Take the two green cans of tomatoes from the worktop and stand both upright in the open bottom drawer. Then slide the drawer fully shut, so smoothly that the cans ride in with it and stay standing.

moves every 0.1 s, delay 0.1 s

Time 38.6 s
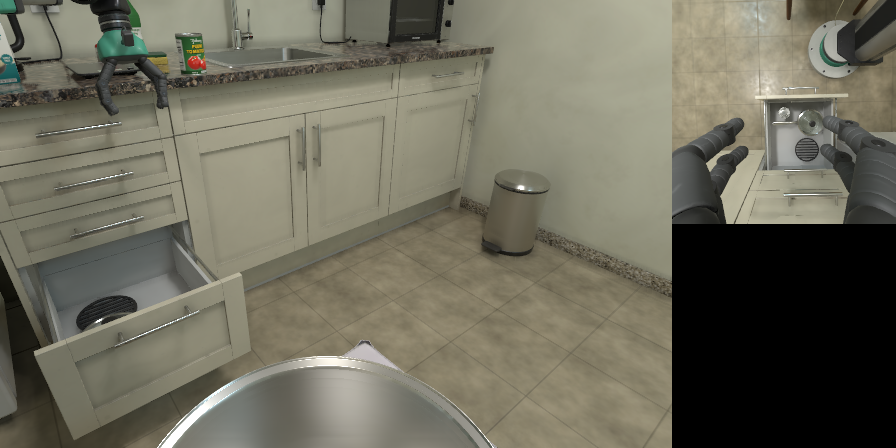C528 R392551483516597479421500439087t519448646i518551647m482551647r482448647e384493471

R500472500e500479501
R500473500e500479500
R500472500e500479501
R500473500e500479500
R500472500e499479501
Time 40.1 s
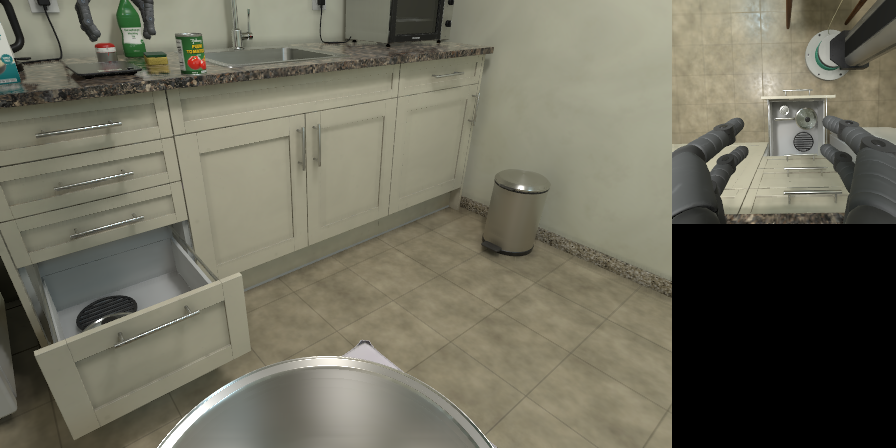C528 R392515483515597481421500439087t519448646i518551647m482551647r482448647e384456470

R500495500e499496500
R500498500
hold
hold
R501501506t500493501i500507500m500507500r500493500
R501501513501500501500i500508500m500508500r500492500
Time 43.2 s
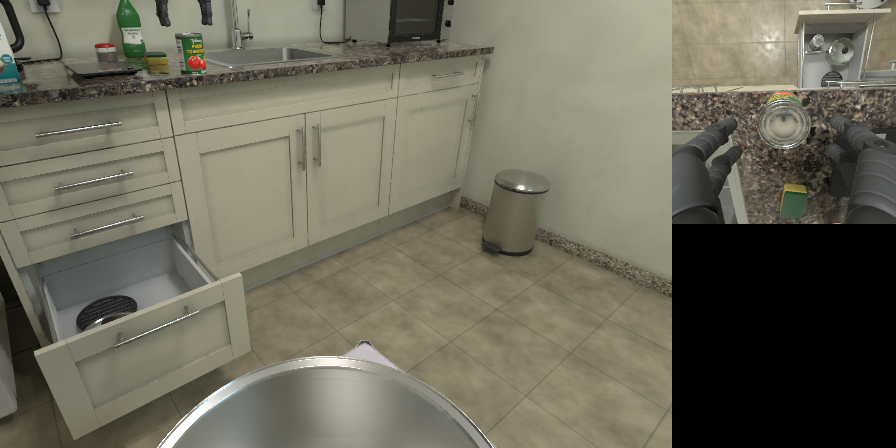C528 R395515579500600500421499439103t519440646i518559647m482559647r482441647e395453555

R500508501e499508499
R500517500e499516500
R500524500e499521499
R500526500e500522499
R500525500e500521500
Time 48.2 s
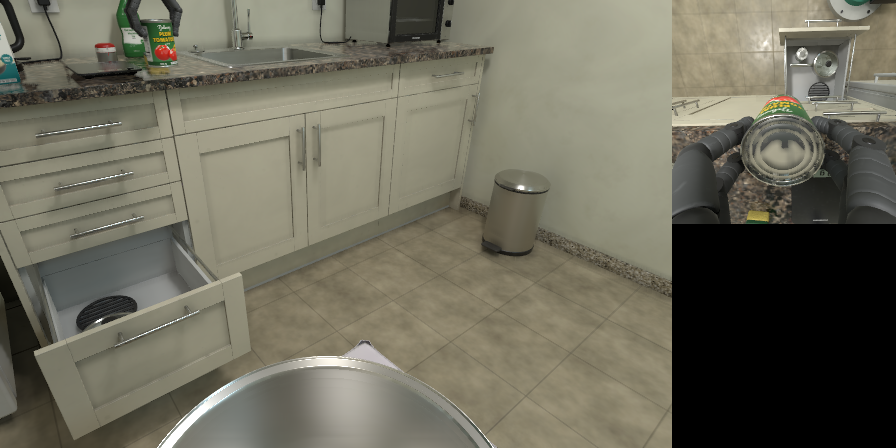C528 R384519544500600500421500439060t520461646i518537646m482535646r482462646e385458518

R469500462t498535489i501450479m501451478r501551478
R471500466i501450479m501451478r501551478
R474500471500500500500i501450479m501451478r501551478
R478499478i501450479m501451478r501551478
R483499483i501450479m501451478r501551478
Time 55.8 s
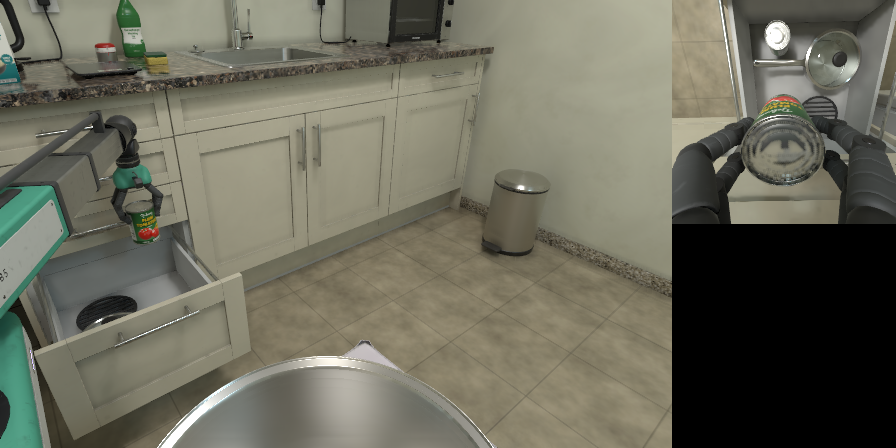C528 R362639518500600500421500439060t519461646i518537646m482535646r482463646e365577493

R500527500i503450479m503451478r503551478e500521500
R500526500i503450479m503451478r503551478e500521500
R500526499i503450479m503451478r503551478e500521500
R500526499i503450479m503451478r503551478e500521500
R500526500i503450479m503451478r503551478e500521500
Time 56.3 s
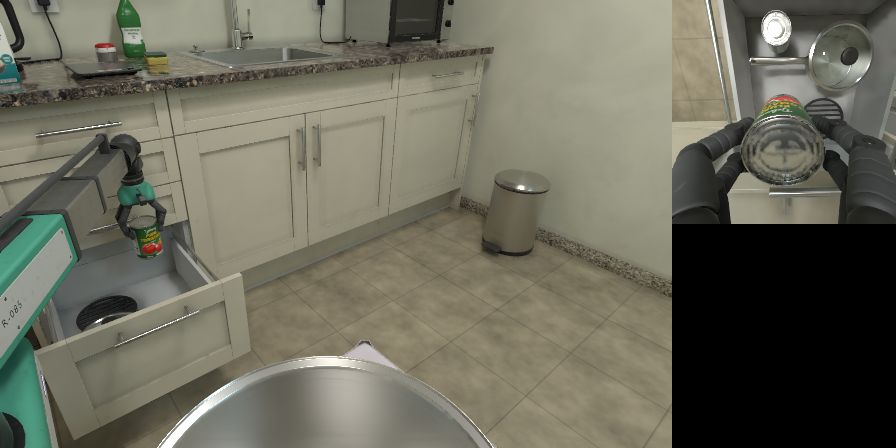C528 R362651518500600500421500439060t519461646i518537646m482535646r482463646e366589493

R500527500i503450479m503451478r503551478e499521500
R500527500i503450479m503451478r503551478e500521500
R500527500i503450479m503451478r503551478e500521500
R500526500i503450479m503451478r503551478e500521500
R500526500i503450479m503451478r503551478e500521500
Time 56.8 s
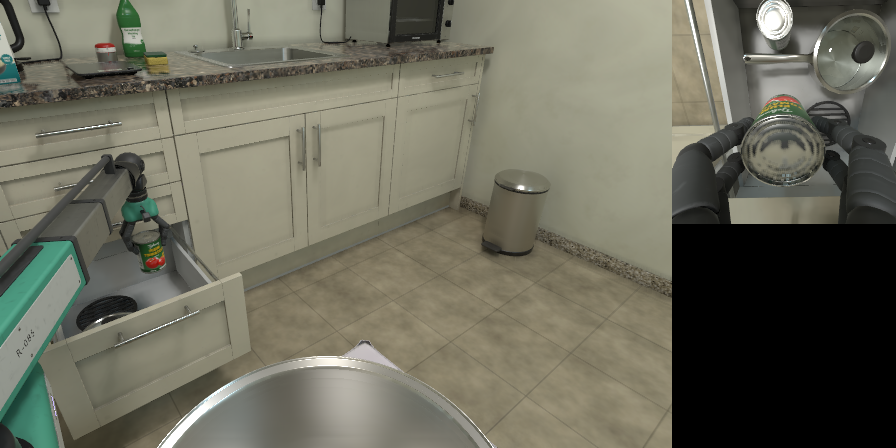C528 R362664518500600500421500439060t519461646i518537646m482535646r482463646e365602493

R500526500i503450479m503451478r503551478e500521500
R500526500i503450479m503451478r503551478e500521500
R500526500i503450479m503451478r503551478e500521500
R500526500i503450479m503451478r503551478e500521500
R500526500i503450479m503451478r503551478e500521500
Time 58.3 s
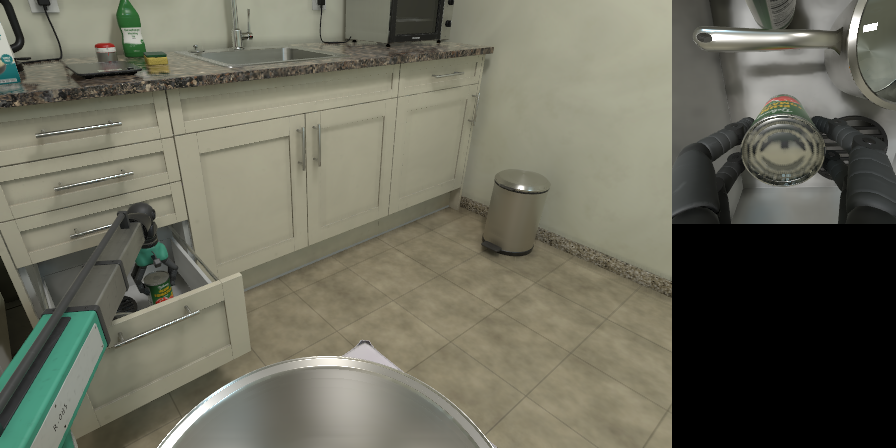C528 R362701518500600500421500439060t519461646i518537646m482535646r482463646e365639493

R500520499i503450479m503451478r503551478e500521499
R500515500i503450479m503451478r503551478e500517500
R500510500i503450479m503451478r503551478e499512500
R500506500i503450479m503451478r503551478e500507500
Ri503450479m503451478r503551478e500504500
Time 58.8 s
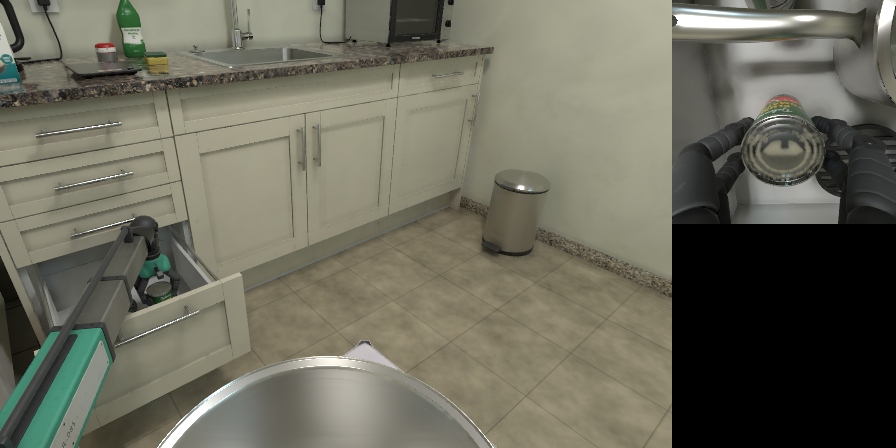C528 R362711518500600500421500439060t519461646i518537646m482535646r482463646e365649493

Ri503450480m503451479r503550478
Ri503450480m503451479r503550478
Ri503450480m503451479r503550478
Ri503450480m503451479r503550478
R501502501t499530491i503456485m503457484r503544484
Rt499513498i501480497m501480497r501520497
Rt500499500i500500501m500500501r500500501
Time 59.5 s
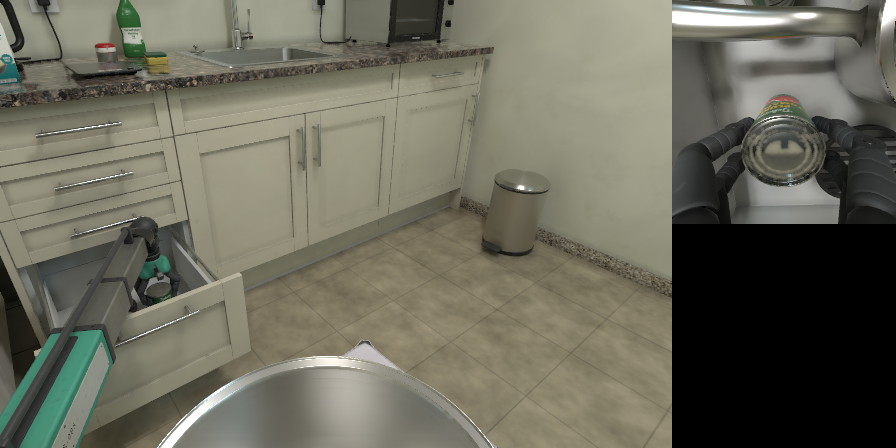C528 R361711518500600500421500439060t519461646i518538646m482536646r482463646e365650493

Rt500498500i500502500m500501500r500498500
Rt500497500i500502500m500502500r500497500
Rt500497500i500502500m500503500r500497500
Rt500491501i500509500m500512500r500490500
Rt500491501i500513500m500516500r500489500
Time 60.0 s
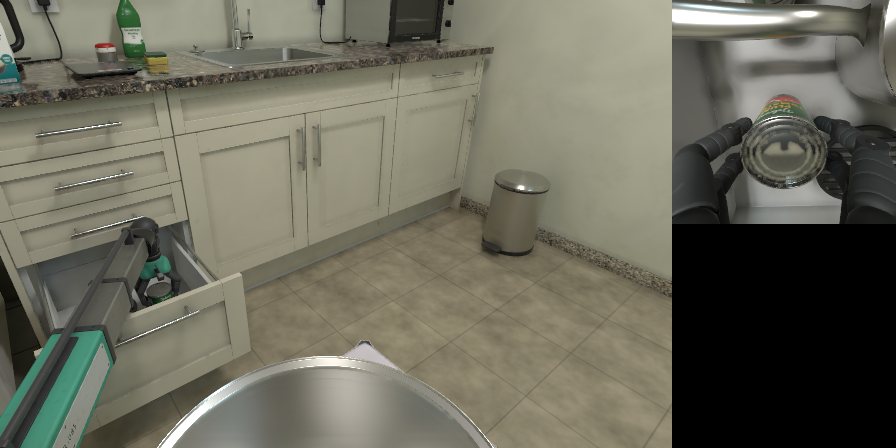C528 R362712518500600500421500439068t519457646i518541646m482540647r482459646e365650493

Ri500509500m500510500
Rm500503500
Ri500499500
Ri500499500
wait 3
R500498500
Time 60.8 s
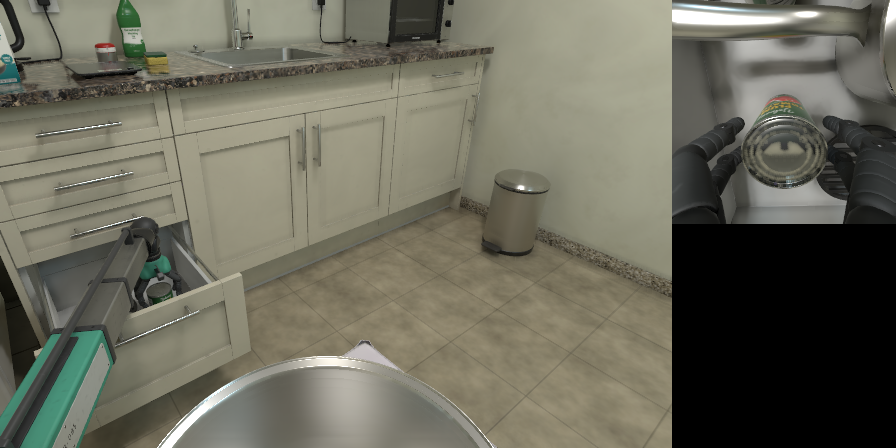C528 R362712518500600500421500439087t519448647i518551647m482552647r482449646e366650493

R500493500e499493499
R500488500e499488499
R500483499e500483499
R500478500e500480499
R500473500e500478500
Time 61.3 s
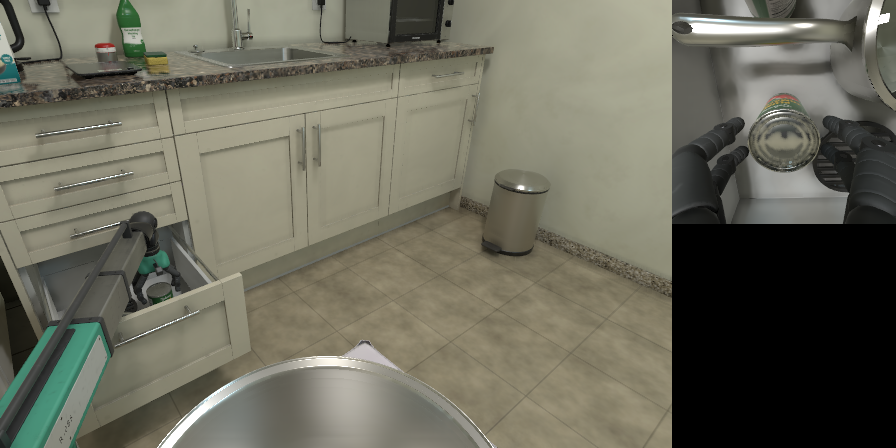C528 R362706518500600500421500439087t519448647i518551647m482552647r482449646e365645493

R500472500e500478500
R500472500e500479500
R500471500e500479500
R500472500e500479500
R500472500e500479500
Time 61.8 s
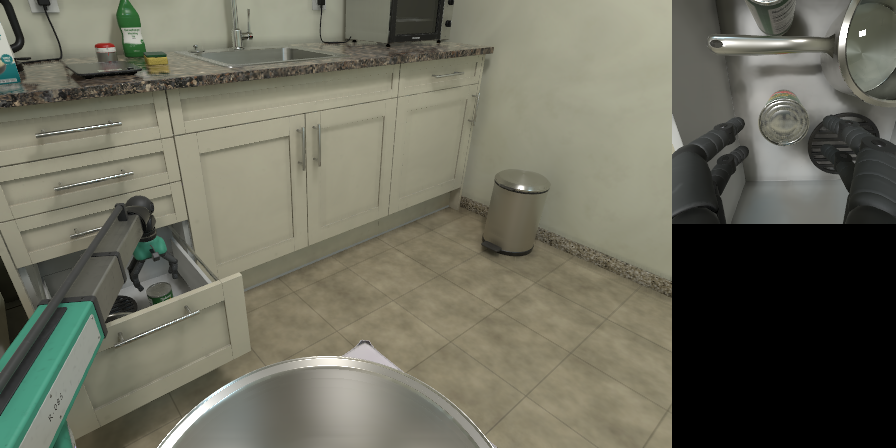C528 R362693518500600500421500439087t519448647i518551647m482552647r482449646e366633493

R500473500e499479500
R500472500e500479500
R500472500e500479500
R500471500e500479500
R500473500e500479500
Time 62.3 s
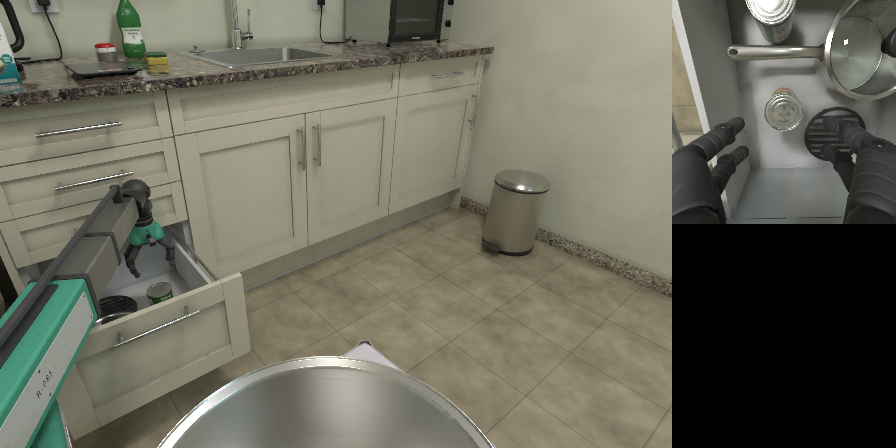C528 R362680518500600500421500439087t519448647i518551647m482552647r482449646e365620493

R500471500e500479500
R500472500e500479500
R500472500e500479500
R500472500e499479500
R500474500e499479500
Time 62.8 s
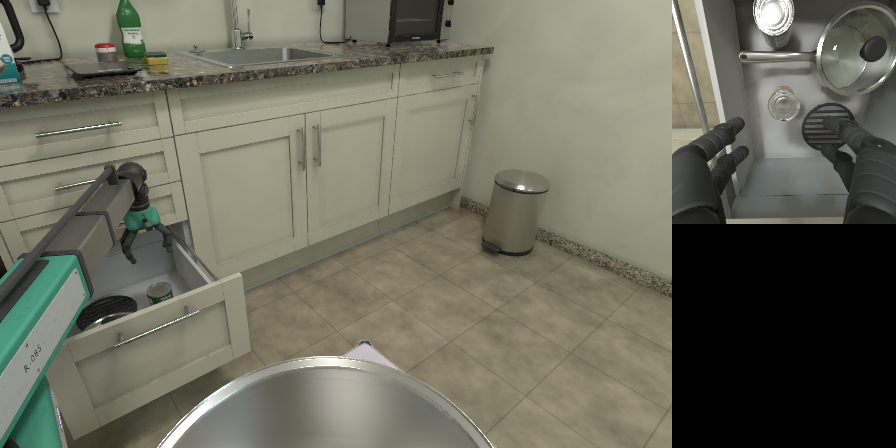C528 R362668518500600500421500439087t519448647i518551647m482552647r482449646e366608493

R500479500e500479500
R500486500e500486500
hold
R500500500
hold
hold
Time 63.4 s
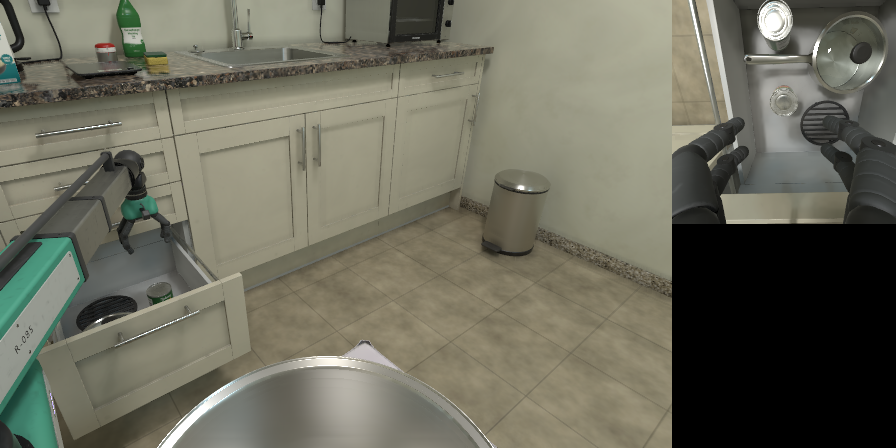C528 R362661518500600500421500439087t519448647i518551647m482552647r482449646e366599493

R503500496
R506500490500500499500
R511500481499500499500
R516500472498500499500
R520500465498500498500
R523500459498500498500
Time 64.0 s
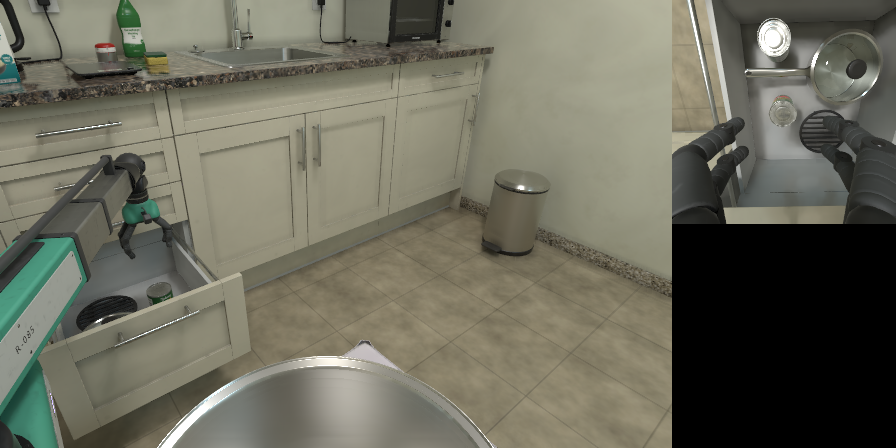C528 R366661510501600499421500439087t519448647i518551647m482552647r482449646e369599485

R524500457497500498500
R525500457497500498500
R525500457498500498500
R524499456498500498500
R524499457497500498500
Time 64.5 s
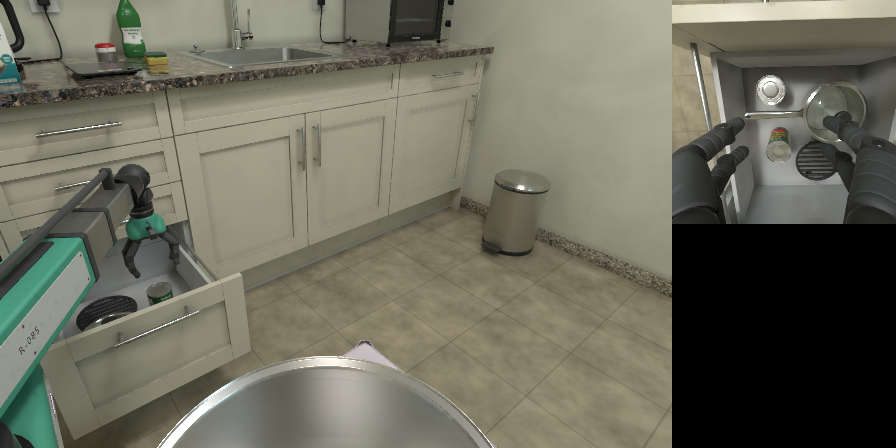C528 R380660486504600495421500439087t519448647i518551647m482552647r482449646e379599464

R525499458497500498500
R524499457497500498500
R524499457497500498500
R524499458498500498500
R524499458498500498500
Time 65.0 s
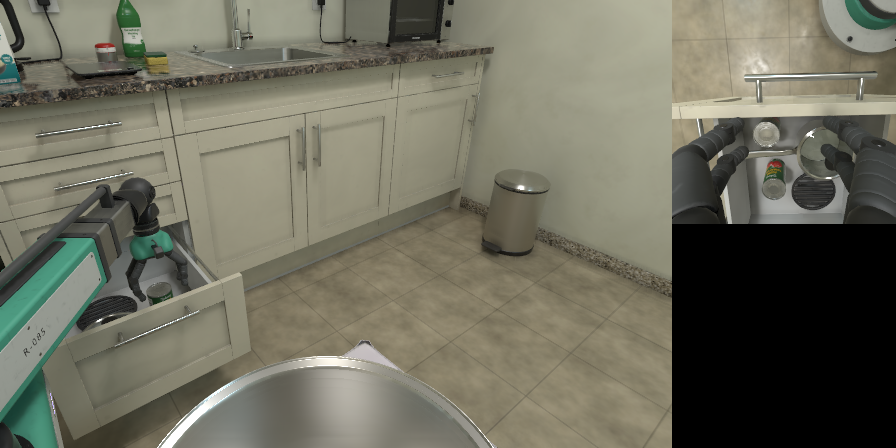C528 R393660461508599490421500439087t519448647i518551647m482552647r482449646e389599443

R523499459497500498500
R521499462497500498500
R518499468498500498500
R514499475
R511499482499500499500
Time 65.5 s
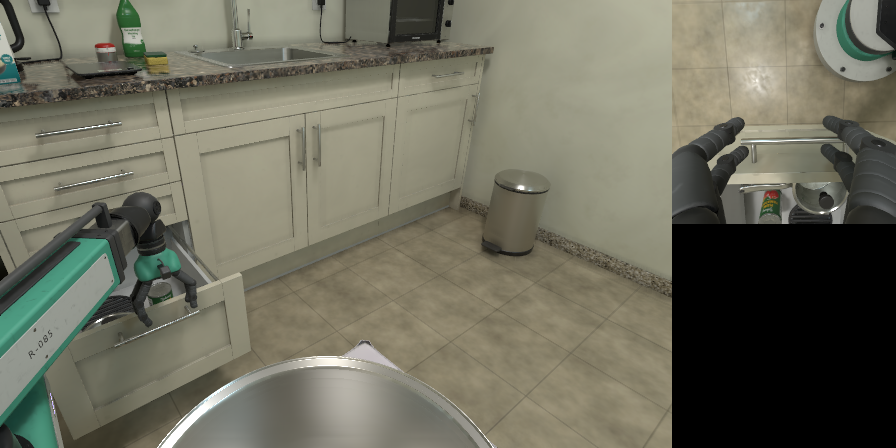C528 R405660440511598486421500439087t519448647i518551647m482552647r482449646e397599423

R508499487
R505500491
R503500495499500499500
R501500498
R500500499
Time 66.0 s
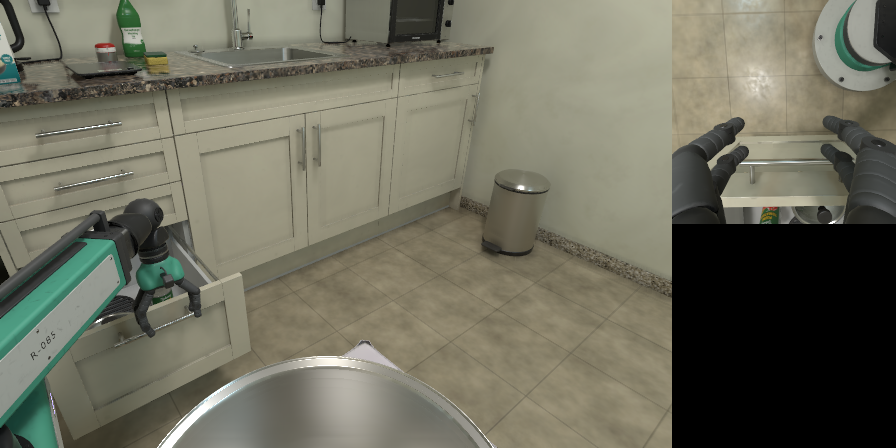C528 R409659433512598484421500439087t519448647i518551647m482552647r482449646e400599417

hold
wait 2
R501504500e501504499
R501511500e501511499
R500518500e500518499
R499524500e501521498
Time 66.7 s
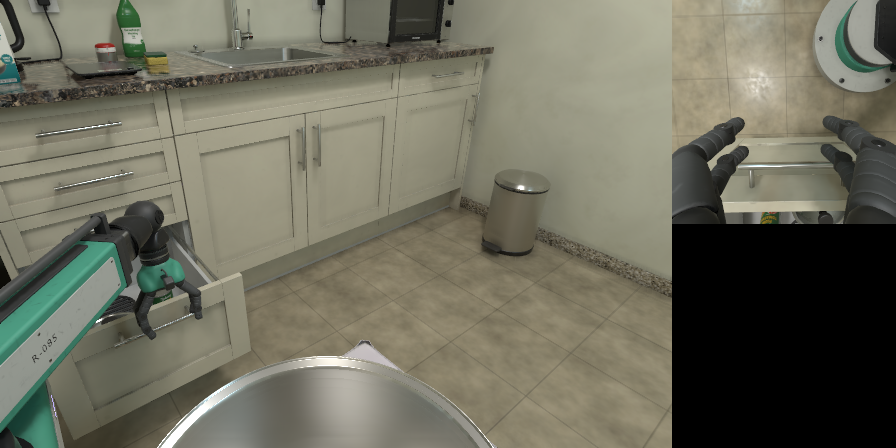C528 R410662432512598484421500439087t519448647i518551647m482552647r482449646e400601417

R500529500e501522497
R500528500e501522498
R500527500e501521499
R500528500e501521499
R500527500e500521499
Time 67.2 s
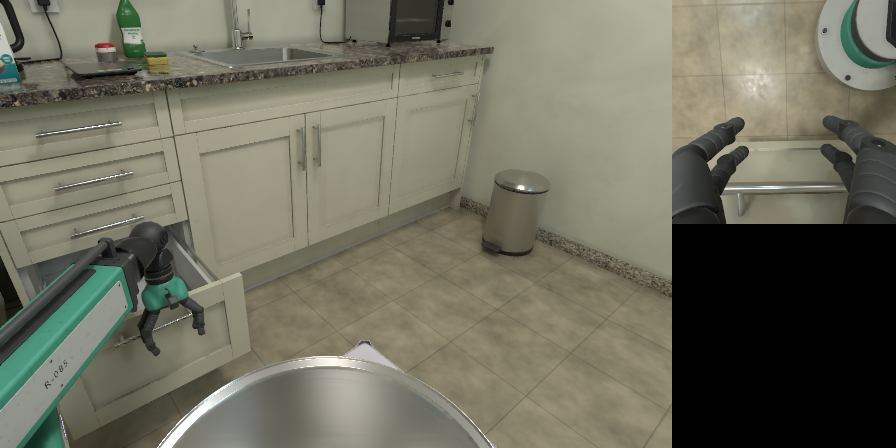C528 R409674432512598485421500439087t519448647i518551647m482552647r482449646e400614417

R500527500e500521499
R500526500e500521500
R500521500e499521501
R500514500e499514501
hold
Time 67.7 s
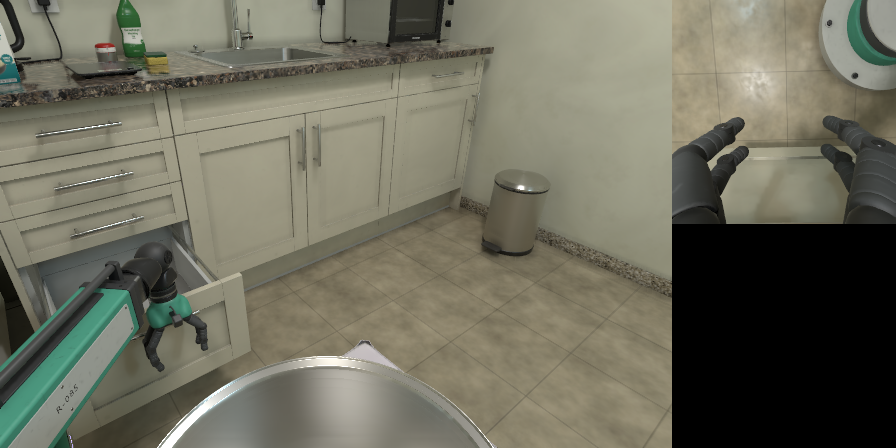C528 R409686432512598484421500439087t519448647i518551647m482552647r482449646e400626417

hold
hold
hold
R499500501
R498500503
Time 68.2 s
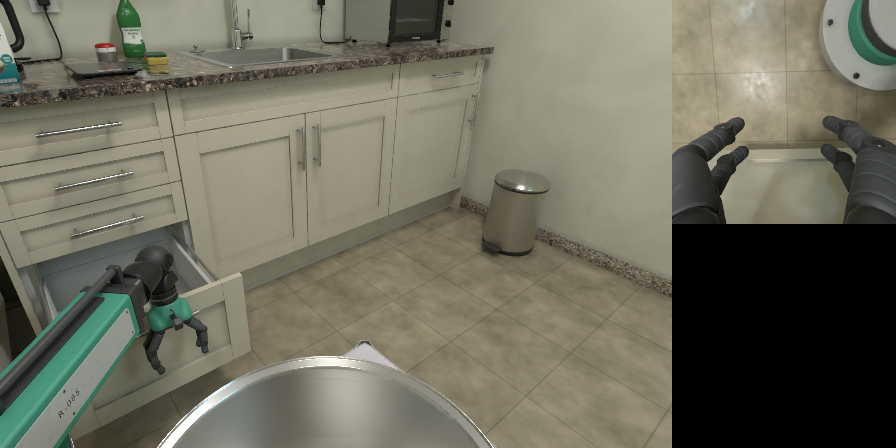C528 R409687432512598484421500439087t519448647i518551647m482552647r482449646e400627417

R496500505
R494500508
R492500511
R489500513
R487500515501500501500
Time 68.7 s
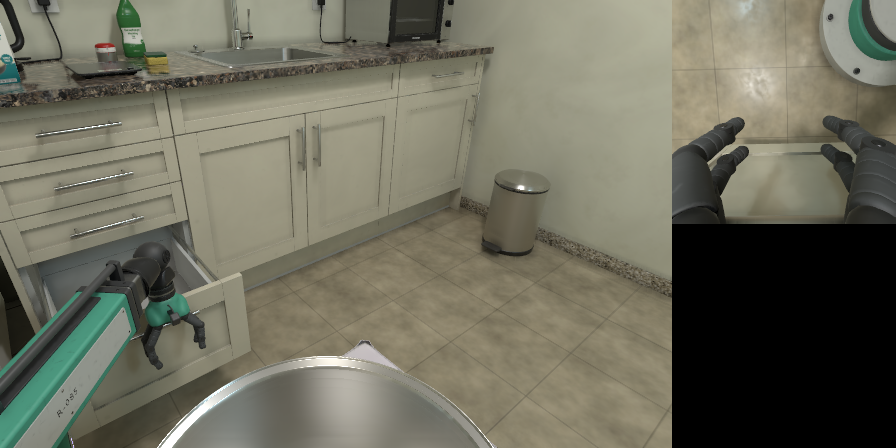C528 R406687437513598484421500439087t519448647i518551647m482552647r482449646e398627421

R485500519
R481501524501500501500
R480501526503500502500m500500499
R479502528504499503500
R478502529505499504500
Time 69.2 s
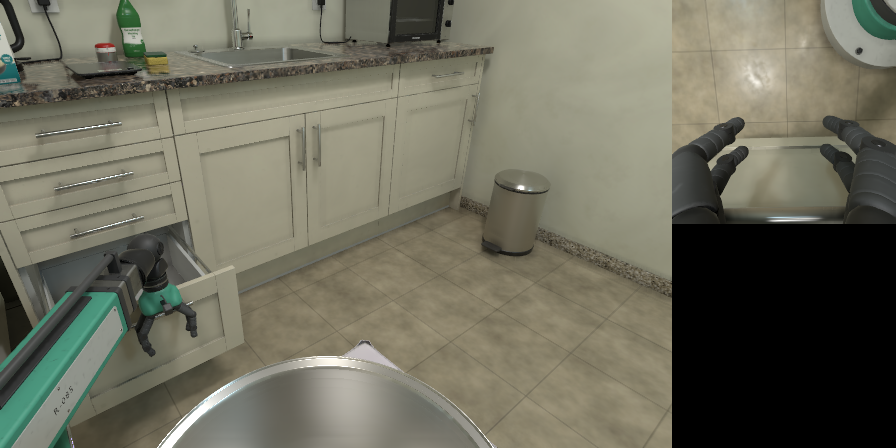C528 R398688448509599488421500439087t519448647i518551647m482551647r482449646e392627429

R476502530506500505500
R477501529506500505500m500501500
R477500529507500506500
R477500529508500506500
R477499529508500506500
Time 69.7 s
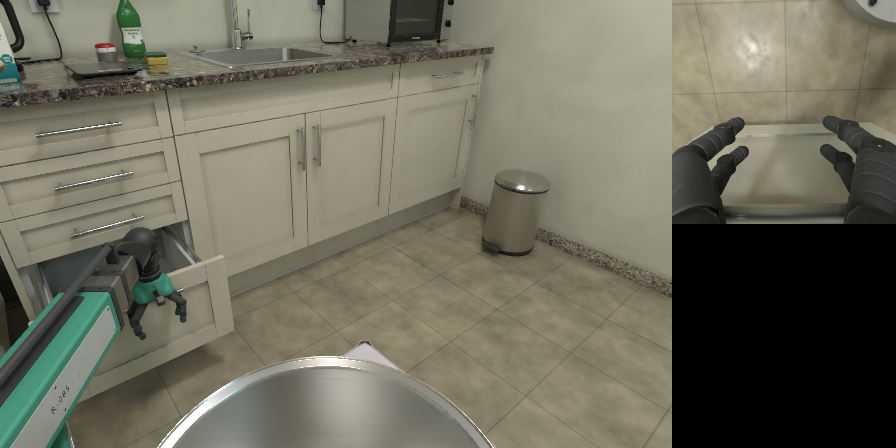C528 R386689463499600501421500439087t519448647i518551647m482551646r482449647e387627437

R477498529508500507500m500501500
R477497529509499507500r500499500
R478496529509500507500
R478495529509500507500m500501500
R477494529509500507500
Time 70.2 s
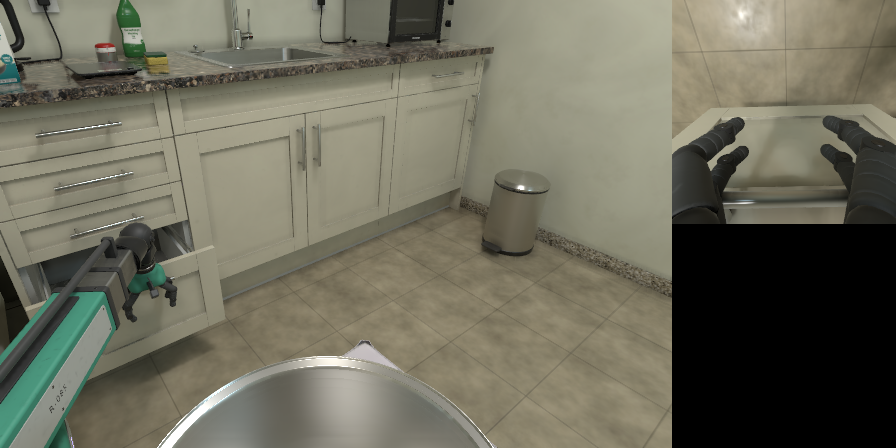C528 R374687478487598517421500439087t519448647i518551647m482552647r482449647e384627442

R477493529509500507500
R478493529508500506500
R478494529507500505500r500499500
R477494529506500505500
R477495529505500504500
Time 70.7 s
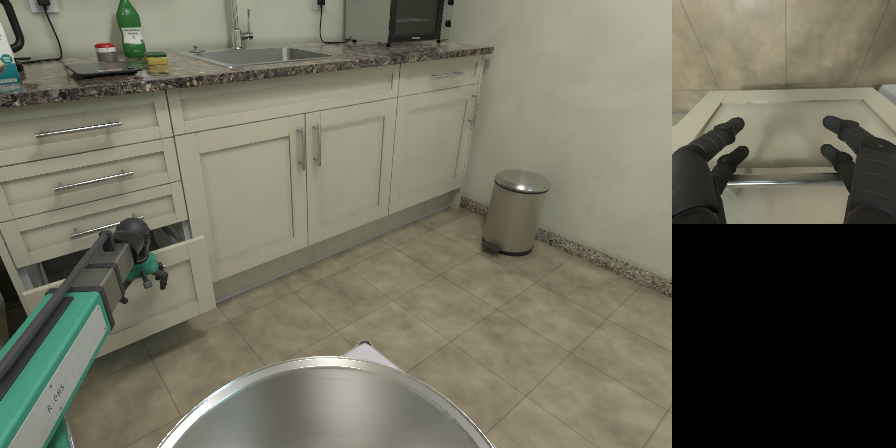C528 R362684494476592531421500439087t519448647i518551647m482552647r482449647e379627449

R477496529
R478498529502500501500r500499500
R479499527
R481499525
R483499522
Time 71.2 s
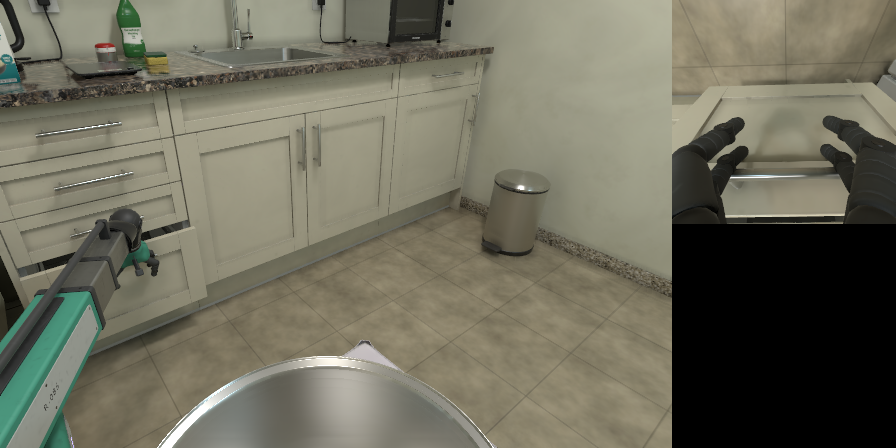C528 R350683508474590534421500439087t519448647i518551647m482551647r482448647e371627461

R484499520
R486499518
R488499516
R490499513
R492499510
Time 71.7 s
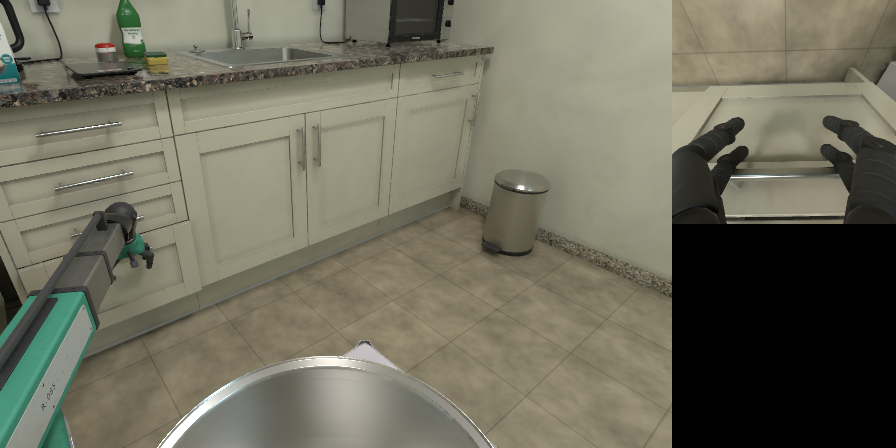C528 R343683518474590534421500439087t519448647i518551647m482552647r482448647e364627471

R494499508r500499499
R496500505r500500499
R498500503m500499500
R498500503m500499500
Rr500500501
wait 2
R501500499t499492500i500508500m500508500r500492500
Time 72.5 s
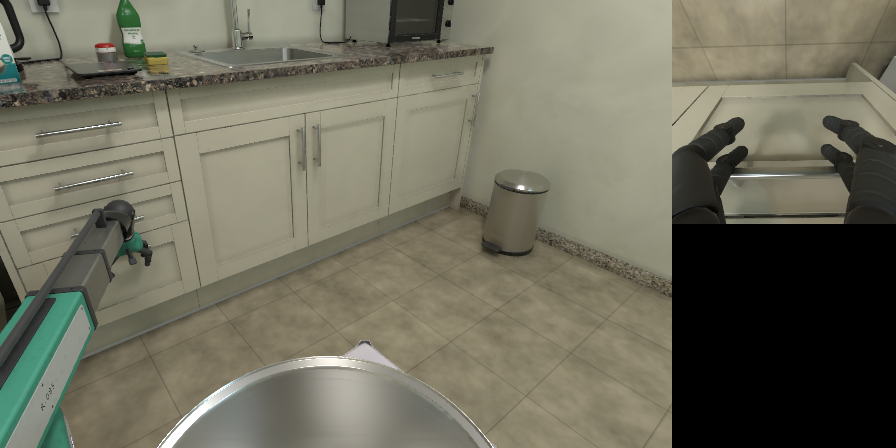C528 R341682520474590535421500439087t519448647i518551647m482552646r482448647e362627474

R505500494t499487500i500513500m500515500r500485500
R512500485i500511500m500516499r500484499
R518500476m500506500r500494500
R523500470r500501500
R526500467m500497500
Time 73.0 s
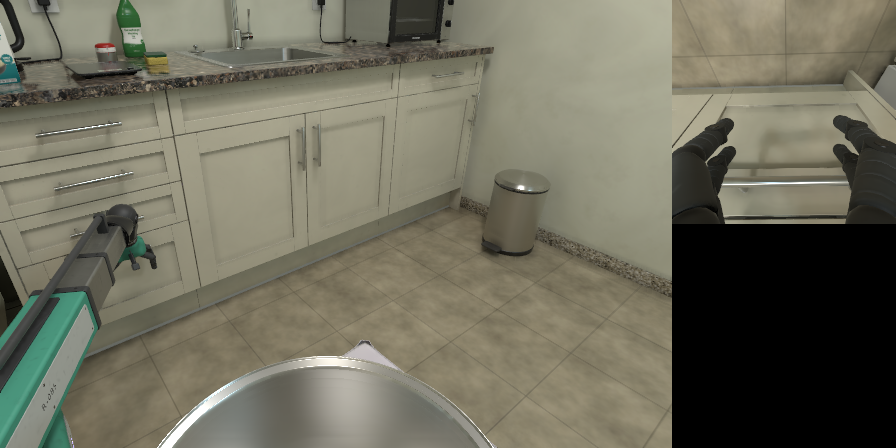C528 R347682512474590535421500439112t518436647i518563647m482567646r482433647e366627468

R524500469m500498500
R521500474
R517500480
R513500484
R509500489
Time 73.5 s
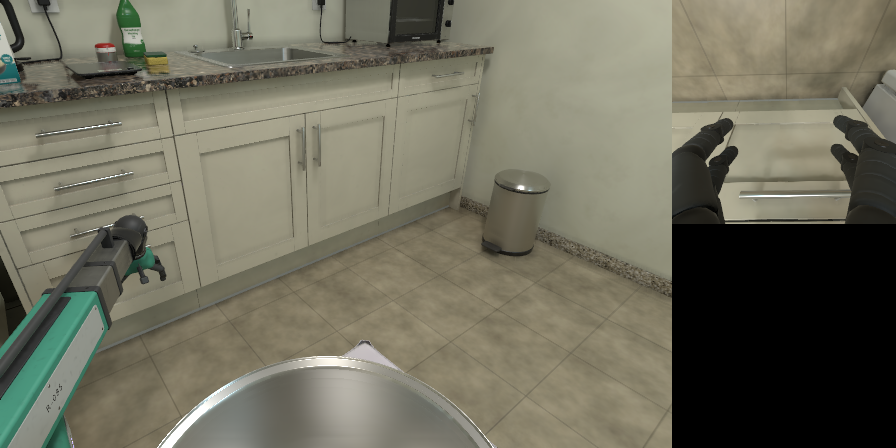C528 R359682498473590535421500439112t518435647i518564647m482564647r482435647e377627452

R505500494
hold
hold
R500500500
hold
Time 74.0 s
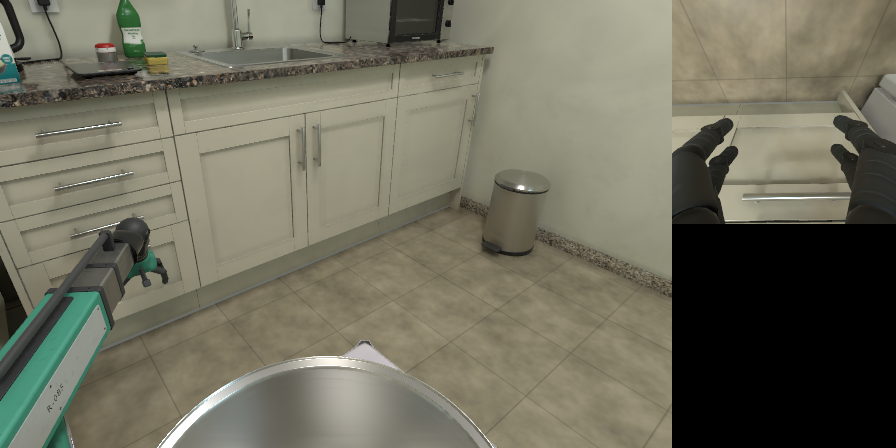C528 R361682495474590535421500439112t518435647i518564647m482564647r482435647e379627449

hold
hold
hold
hold
hold
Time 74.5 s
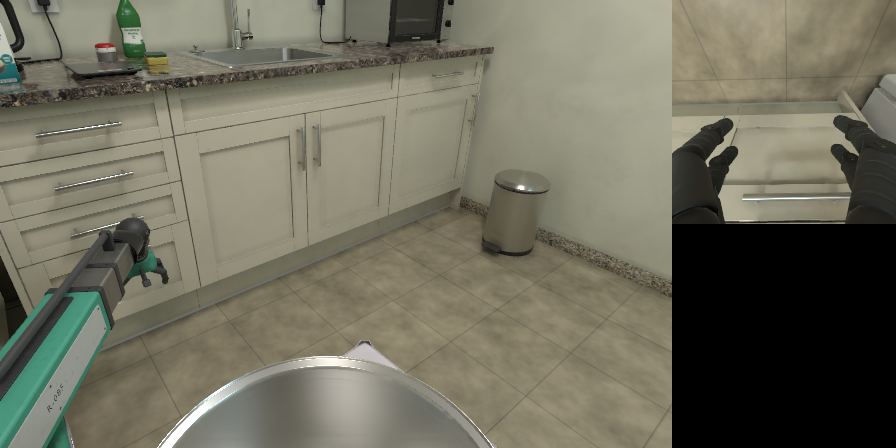C528 R361683495474590535421500439112t518435647i518564647m482564647r482435647e379627449

done
